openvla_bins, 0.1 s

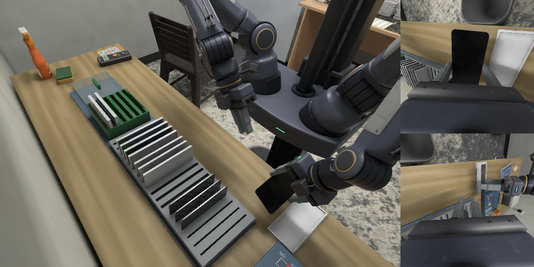R 126 -13 660, 37 89 27, 52 4 -86, 16. L 224 138 631, -32 34 89, 55 83 -12, 72. Base. Camera 1449, 2 -68 -73

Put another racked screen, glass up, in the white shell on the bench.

110 125 133 136 123 131 36 133 138 129 117 135 122 154 128 128 128
